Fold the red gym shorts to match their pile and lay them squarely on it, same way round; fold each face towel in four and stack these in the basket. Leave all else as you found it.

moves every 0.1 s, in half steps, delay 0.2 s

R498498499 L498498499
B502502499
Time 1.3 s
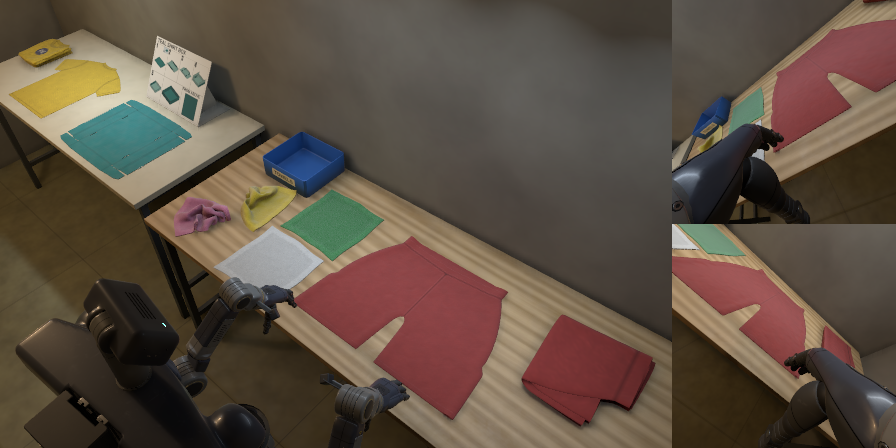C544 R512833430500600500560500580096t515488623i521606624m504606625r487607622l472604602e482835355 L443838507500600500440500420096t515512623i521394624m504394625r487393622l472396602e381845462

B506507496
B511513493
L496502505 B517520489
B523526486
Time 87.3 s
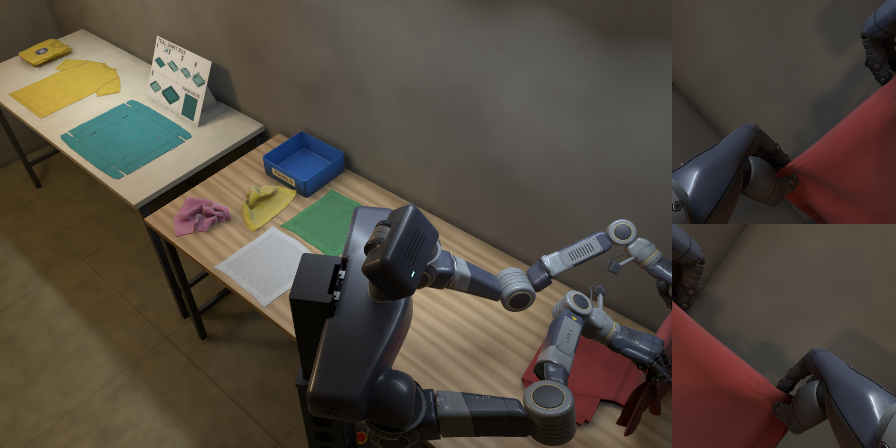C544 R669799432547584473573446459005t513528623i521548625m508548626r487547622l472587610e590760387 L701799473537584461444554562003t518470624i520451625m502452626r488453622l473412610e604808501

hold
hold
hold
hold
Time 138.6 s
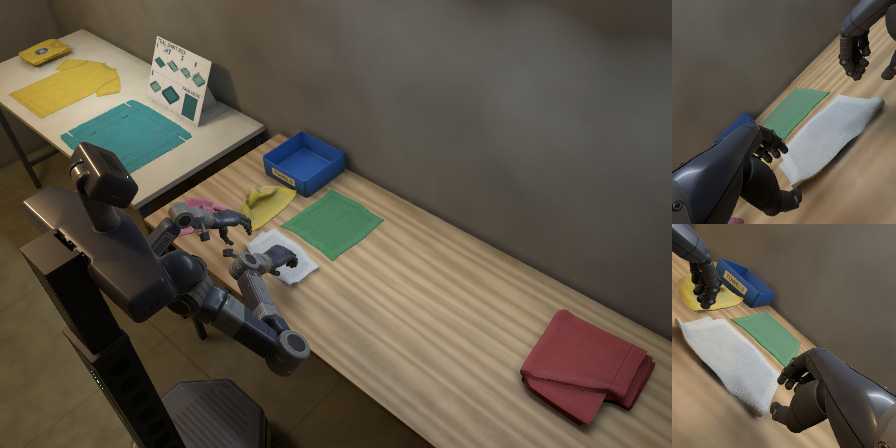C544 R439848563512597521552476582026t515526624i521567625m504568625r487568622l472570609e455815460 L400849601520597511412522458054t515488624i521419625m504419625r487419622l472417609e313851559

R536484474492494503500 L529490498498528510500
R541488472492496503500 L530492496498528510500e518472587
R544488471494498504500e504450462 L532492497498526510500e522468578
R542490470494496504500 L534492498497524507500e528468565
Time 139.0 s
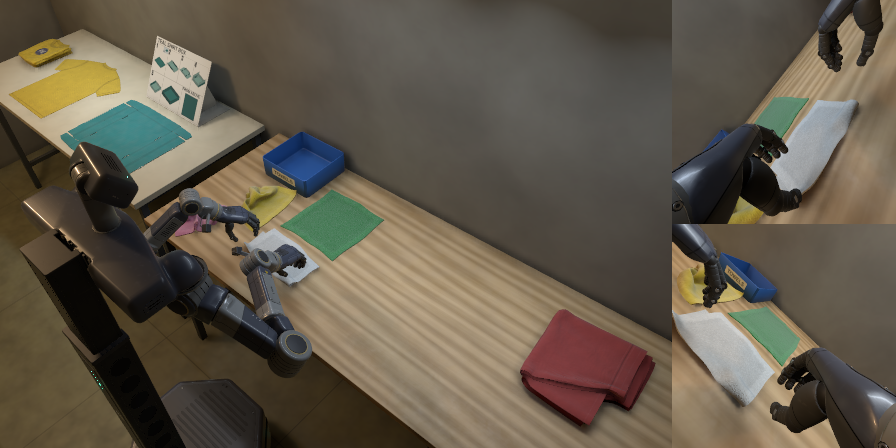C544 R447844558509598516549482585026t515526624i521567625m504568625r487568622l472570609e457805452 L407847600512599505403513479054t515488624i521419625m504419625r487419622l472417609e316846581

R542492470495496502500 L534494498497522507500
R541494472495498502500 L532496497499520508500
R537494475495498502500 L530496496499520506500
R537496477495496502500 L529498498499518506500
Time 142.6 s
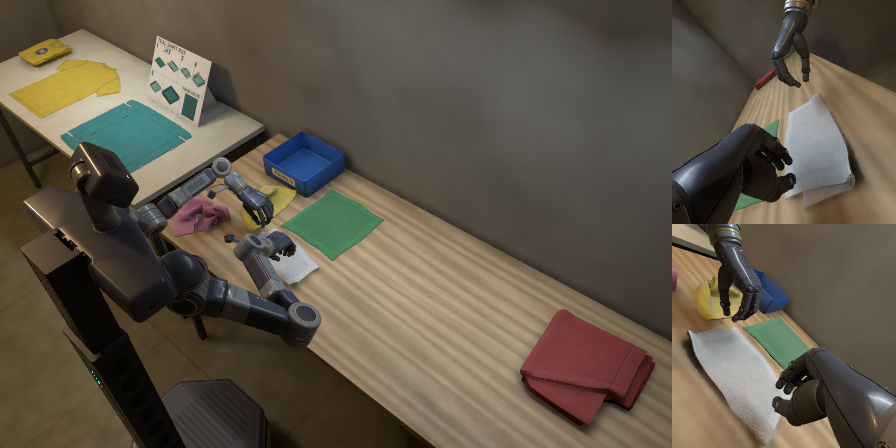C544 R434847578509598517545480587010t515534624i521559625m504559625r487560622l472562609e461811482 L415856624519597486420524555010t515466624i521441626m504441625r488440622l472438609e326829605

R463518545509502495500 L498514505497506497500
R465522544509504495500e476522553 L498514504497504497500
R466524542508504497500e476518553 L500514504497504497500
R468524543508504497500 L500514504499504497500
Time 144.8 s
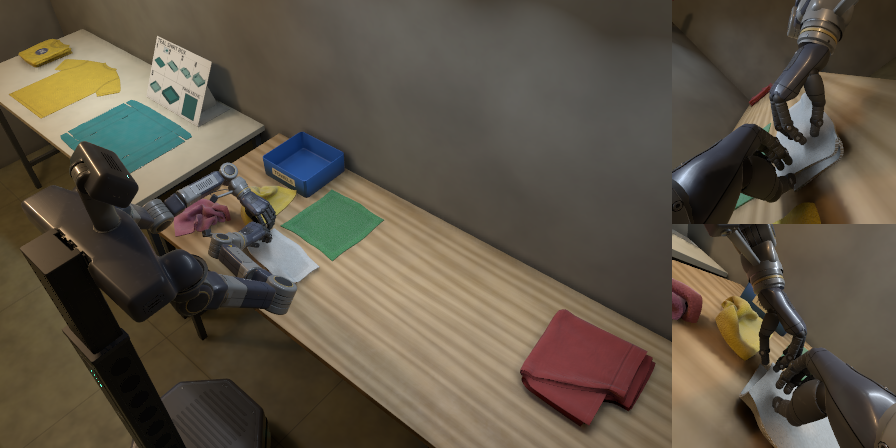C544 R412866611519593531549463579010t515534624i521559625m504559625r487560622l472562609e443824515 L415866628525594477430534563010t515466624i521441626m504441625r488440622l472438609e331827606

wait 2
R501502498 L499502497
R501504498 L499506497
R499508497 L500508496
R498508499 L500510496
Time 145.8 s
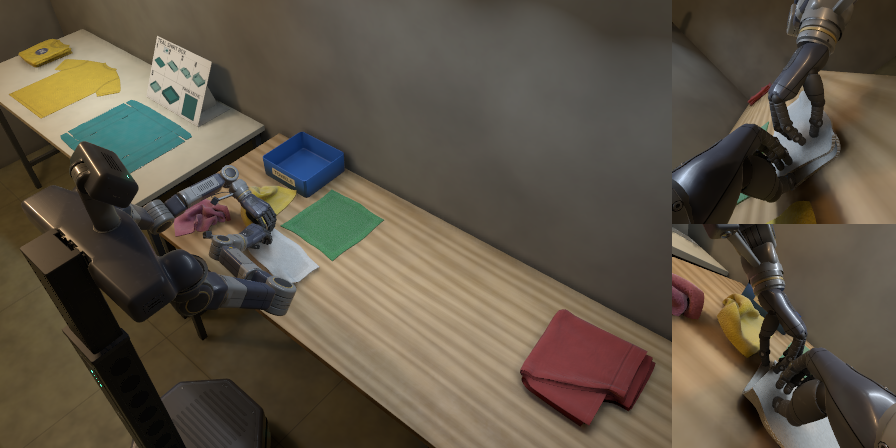C544 R412868611519593531549463579010t515534624i521559625m504559625r487560622l472562609e442825514 L415870627525594477430534563010t515466624i521441626m504441625r488440622l472438609e332827605

hold
R500502500
Rt500498501
hold
Lt500502501
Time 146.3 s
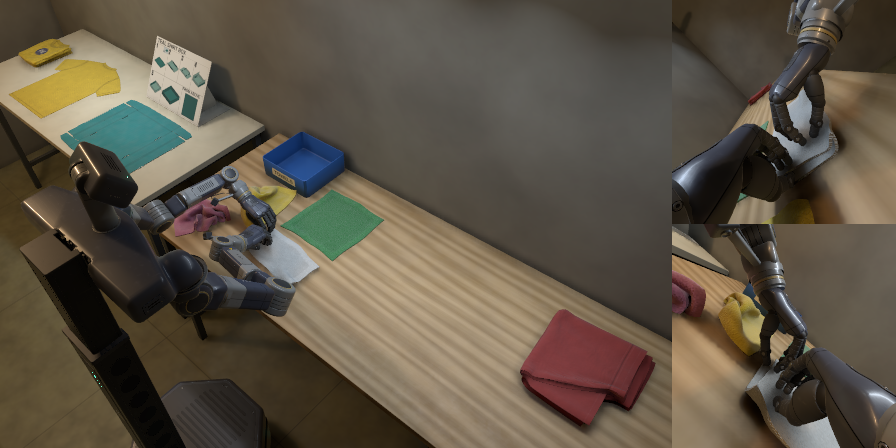C544 R412869611519593531549463579009t515535624i521559625m504559625r487560622l472562609e441825514 L415870627525594477430534563009t515465624i521441626m504441625r488440622l472438609e332827605

R499502497
R498502495 Lt500503501
R494502493t500497500
R493502492t500496501
R491500491t500495501e498498504 Lt500504501
R491500491e498498504
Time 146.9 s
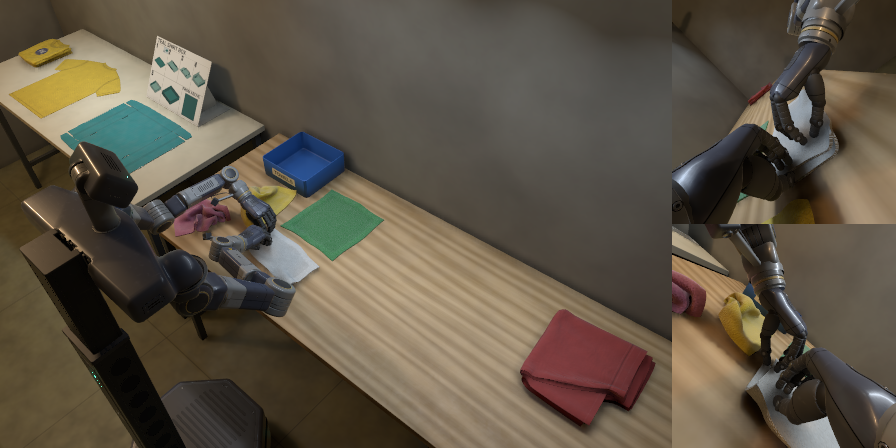C544 R412869610520593532549463579008t515537624i521559625m504559625r487560622l472562609e441825514 L415870627525594477430534563009t515464624i521441626m504441625r488440622l472438609e332827605

R491502491t500494501e497502501
R489502491e497504501 Lt500505501
R489500491e497502501
R489500491t501494502
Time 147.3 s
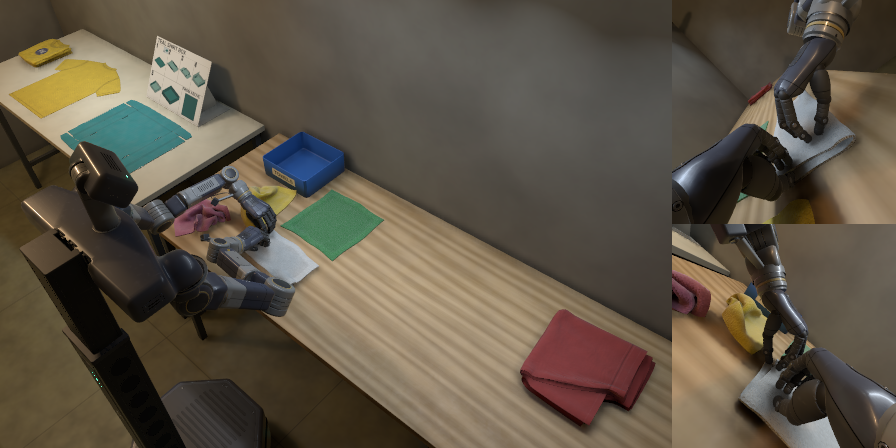C544 R410869609520593531549463579008t515536624i521559625m504559625r487560622l472562609e441825514 L415870627525594477430534563009t515465624i521441626m504441625r488440622l472438609e332827605

R489500491t501494502
R491500491t501494502 Lt499505501
R491500491 L499506497
R493500492t500493501 Lt499506501
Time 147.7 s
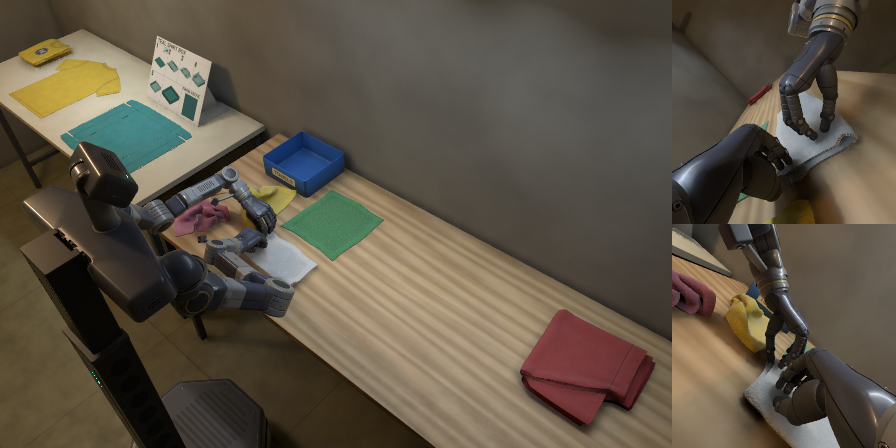C544 R408869607520593532549463579009t515535624i521559625m504559625r487560622l472562609e441826514 L415870627525594477430534563009t516465624i521441626m504441625r488440622l472438609e332827605

R493500492
R494502493 Lt498506501
hold
Lt498507502
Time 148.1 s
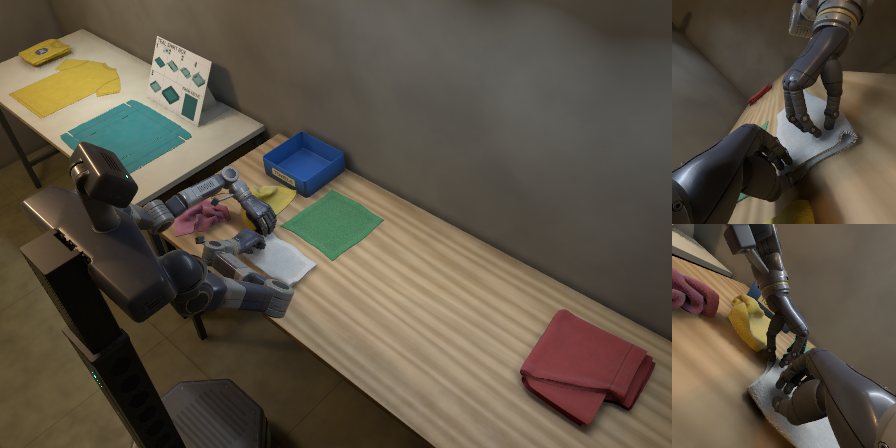C544 R406869606520593532549463579010t515534624i521559625m504559625r487560622l472562609e440827514 L415870627525594477430534563009t516465624i521441626m504441625r488440622l472438609e332827605

hold
Rt500493502 Lt497507502
R498500499 L499504497t497511501i500496500m500496500r500496500l500496500
R498494499 L498498499t497522500i500487500m500488500r500488500l499488500
R499488497 L496492500502500501500t497533499i500484500m500482500r500483500l500482500
R499484497t500494501 L496486500t498537497i500481500r500486500l499482500
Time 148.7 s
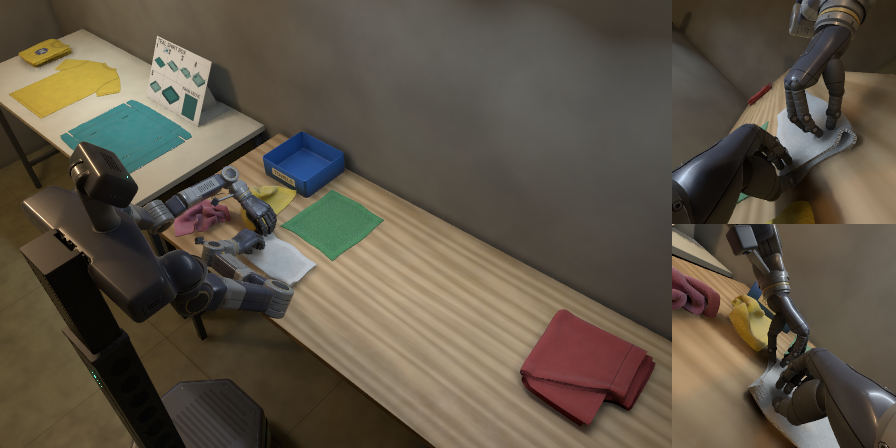C544 R406869606520593531549463579011t515533625i521559625m504559625r487560622l472562609e440827514 L415870627525594477430534563017t515469624i521437626m504436625r488436622l472434609e332827605

R500480500499502502500t499496500 L496484498502500501500t499531496i500486500m500487500r500489500l501488500
R500478500t499500499 L498482499t500521496i500492500r500492500l501494500
R501478498497500501500t500505499 L498478499501500503500t501510498l501497500e496490509
R501478498t500506499 L498476499t501493502
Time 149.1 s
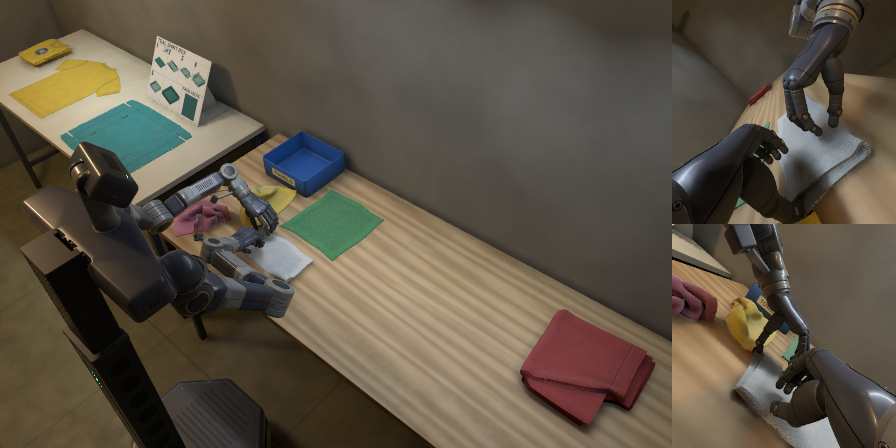C544 R406865606519593531550464579016t515528625i521559625m504559625r487560622l472562609e440826514 L415866627524595478430533563073t514506621i521417626m504418626r488419622l472415609e331827606

R501478498497500501500e507486508 L499478497502500501500t501485504
R502478495e510486507 L500480496504500502500t500485503
R506476492497498503500 L500480496505500504500t500489501
R510476487494498504500 L501480494505500504500t500494500
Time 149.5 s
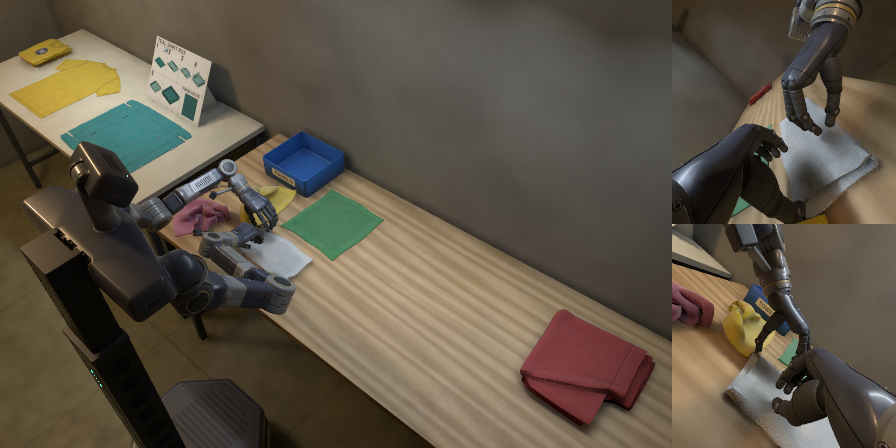C544 R406860606518594529550466580011t515534625i521559625m504559625r487560622l472562609e442823516 L415862627523595480429530564064t515496624i521417626m504417625r488417622l472414609e330826607

R518476480495500502500 L502480490505500504500
R525476469495500502500 L504480486505500504500
R530476463494498504500 L503480484505500504500
R536474459494498504500e532488457 L504482482504500506500
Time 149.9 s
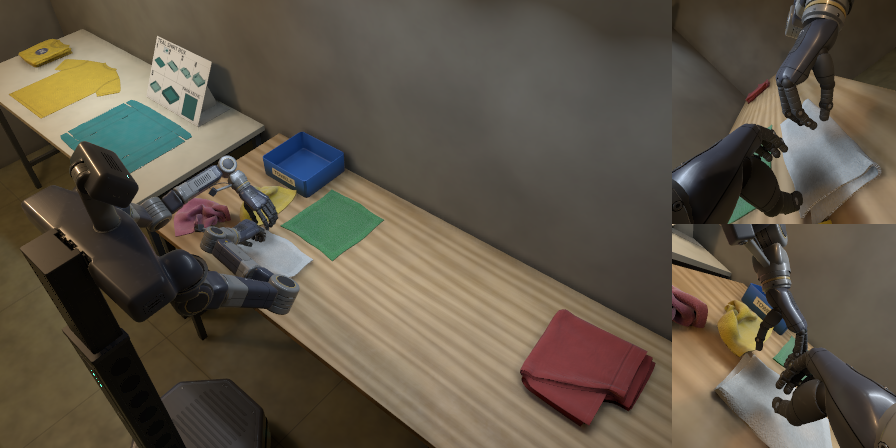C544 R410855601516596525550471581011t515534625i521559625m504559625r487560622l472562609e446822512 L415858626519597483428526565058t515491624i521417626m504417625r488417622l472414609e330825608

R540476454494498504500e534486454 L504484482504500506500
R543478449494498504500e532486444 L505484480505500504500
R547478444494500504500e530488437 L505484478505500504500
R547480444494500504500e528486433 L506486476505500504500
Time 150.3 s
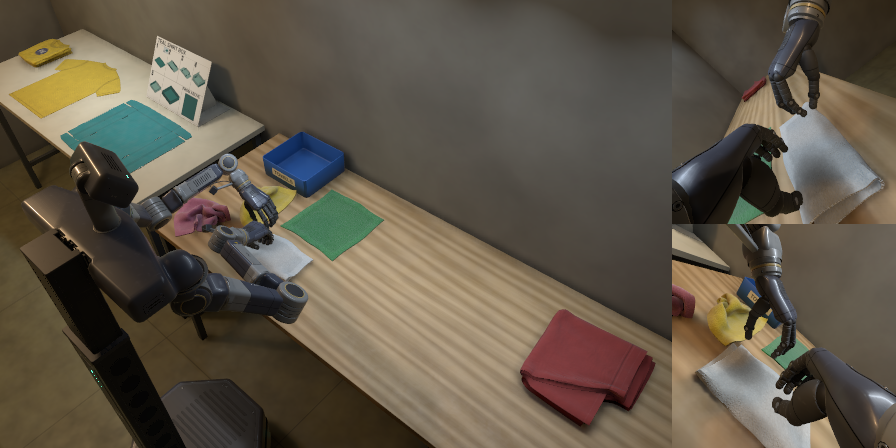C544 R419850591512597521550476583011t515534624i521559625m504559625r487560622l472562609e453820501 L416854622515598486427521565058t515490624i521417626m504417625r488417622l472414609e330825608

R549484445494498504500e522484431 L506490476504500506500
R547486449494498504500e519482432 L506494476504500506500
R544488452494498504500 L505496478505500504500
R543490453495498502500 L507498479505500504500
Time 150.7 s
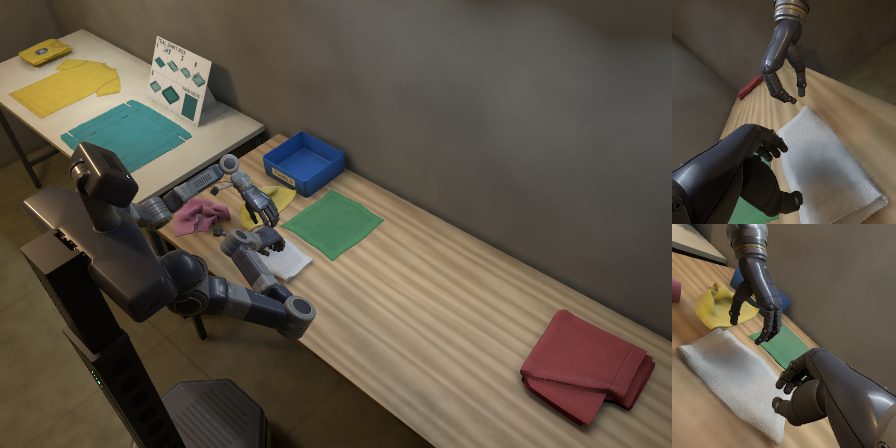C544 R431846578509598516549482585011t515534624i521559625m504559625r487560622l472562609e458816486 L418852617511599490426514566058t515490624i521417626m504417625r488417622l472414609e330825607

R543492453496498500500 L508498477505500504500
R540492454e503478435 L508498477503500503500
R542492455497500501500 L511500476503500503500
R542492455497498503500 L511500476503500503500
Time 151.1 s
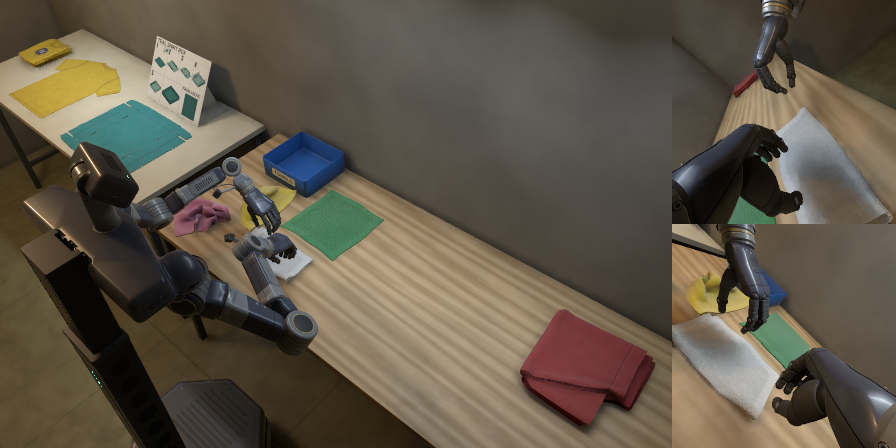C544 R439844569508599514548484586011t515534624i521559625m504559625r487560622l472562609e459812470 L419852613508599493426511566058t515490624i521417626m504417625r488417622l472414609e332826607

R541494457497498503500 L511500476503500503500
R541494457497498501500 L513500475504500502500
R538494458497498501500e492472444 L513500475504500502500
R538494460e492468450 L511500476503500503500
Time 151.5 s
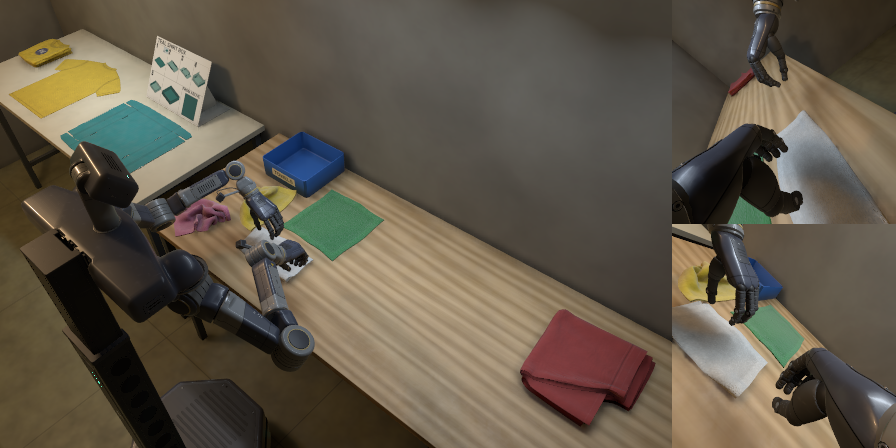C544 R449843560506599512547487587011t515534624i521559625m504559625r487560622l472562609e457808456 L422852608505600495426507567058t515490624i521417626m504417625r488417622l472414609e334826606

R537496462497500501500e488474453 L512500477503500503500
R536496464497498501500 L512500479
R533496465497498501500 L512500479504500502500
R533498466 L512500479
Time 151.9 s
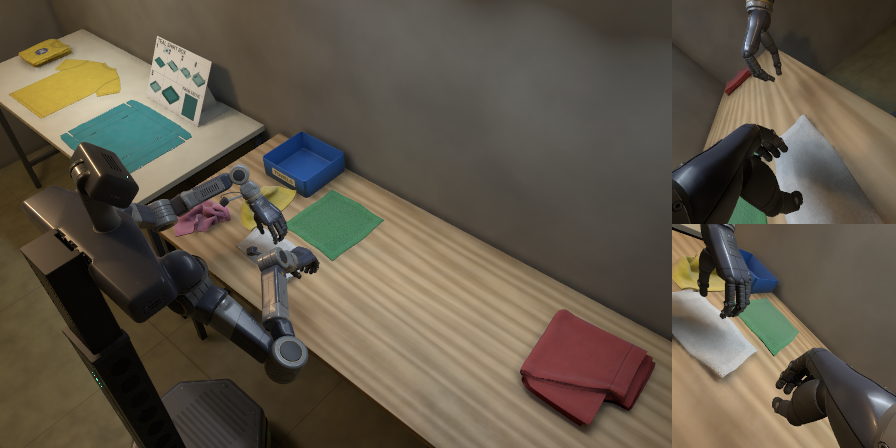C544 R458842551505599510546489588011t515534624i521559625m504559625r487560622l472562609e455802445 L425852603503600497426504567058t515490624i521417626m504417625r488417622l472414609e336826605

R529498469497500501500 L509500480501500503500e510492502
R526498472 L508502482501500503500
R525498474498498499500 L509502484502500501500
R521498477 L507502485502500501500
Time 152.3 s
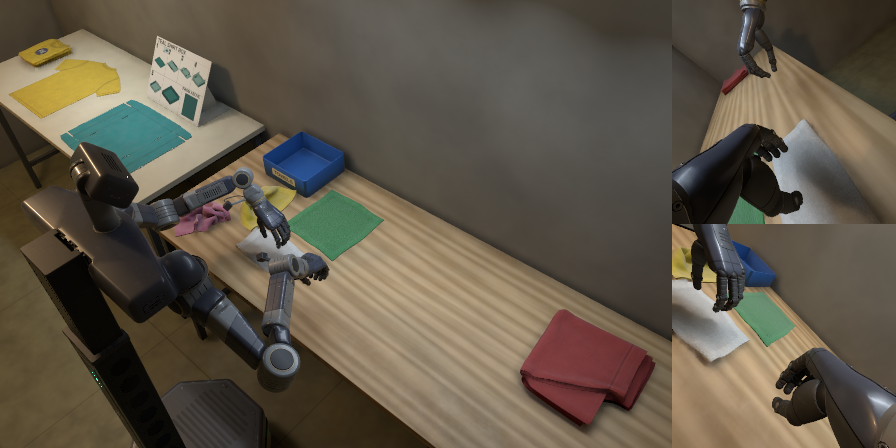C544 R465842544504600509546490588011t515534624i521559625m504559625r487560622l472562609e451798438 L428853599501600499426501567058t515490624i521417626m504417625r488417622l472414609e339824605

R520498480 L506500487
R509498489499500502500
hold
hold
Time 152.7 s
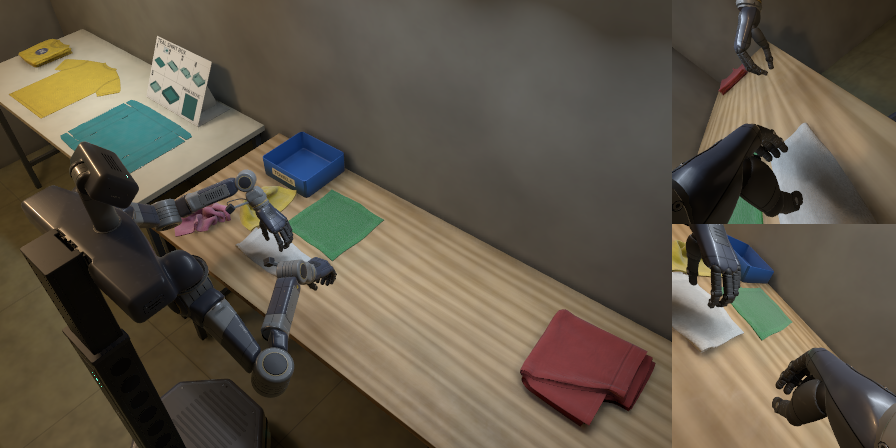C544 R469842540504600508545491589011t515534624i521559625m504559625r487560622l472562609e449796434 L430853596500600500426500567058t515490624i521417626m504417625r488417622l472414609e340824605

hold
R498498499
hold
L496500500
hold
L496498500
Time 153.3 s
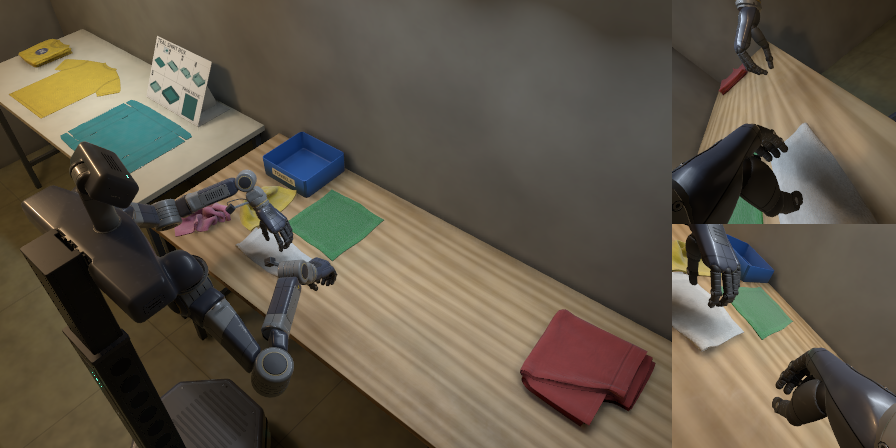C544 R469842540503600508545492589011t515534624i521559625m504559625r487560622l472562609e449795434 L430853597500600500426500567058t515490624i521417626m504417625r488417622l472414609e340824605

hold
hold
L493504506
L488510512
L482516516
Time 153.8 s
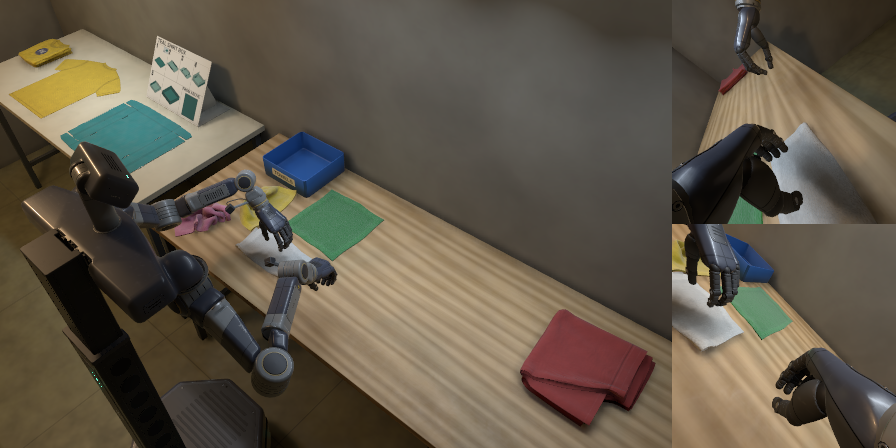C544 R469842540503600508545492589011t515534624i521559625m504559625r487560622l472562609e449795434 L429853597500600500426500567058t515490624i521417626m504417625r488417622l472414609e339825605

L478518519
L478520521
L480520520
L484516517
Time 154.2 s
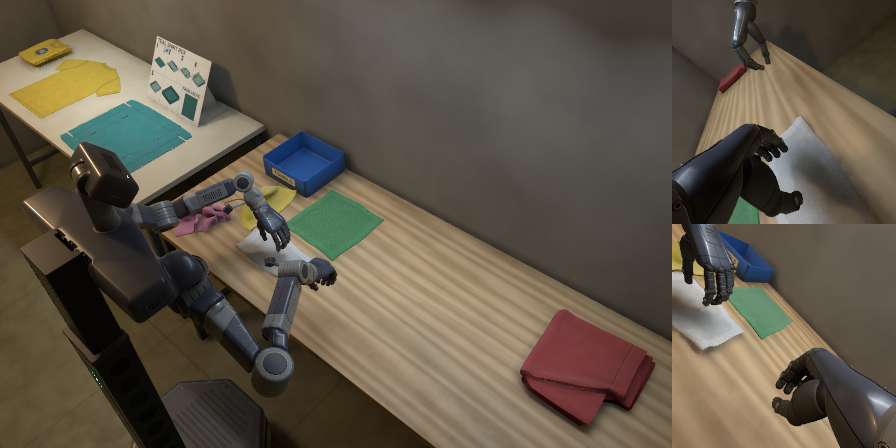C544 R469842540503600508545492589011t515534624i521559625m504559625r487560622l472562609e449795434 L426857601500600500426500567058t515490624i521417626m504417625r488417622l472414609e336827604

L485512513
hold
hold
L498498499
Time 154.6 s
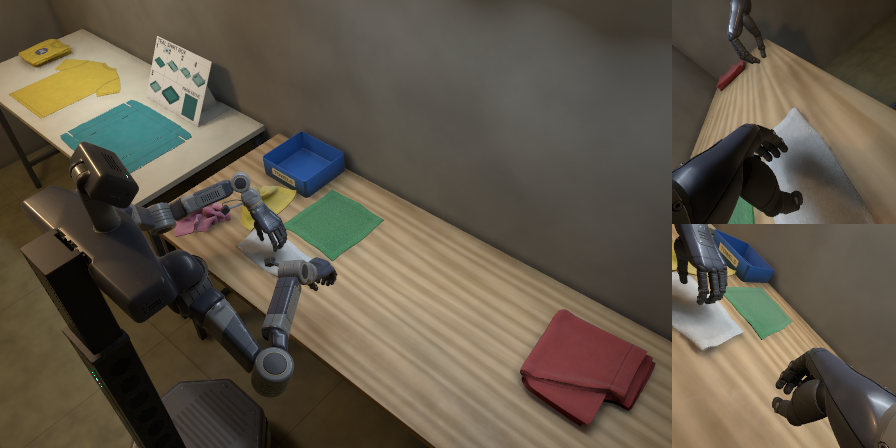C544 R469842540503600508545492589011t515534624i521559625m504559625r487560622l472562609e449795434 L423861604500600500426500567058t515490624i521417626m504417625r488417622l472414609e334828604

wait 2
L498504499
L498508499
L498512499
L498514499
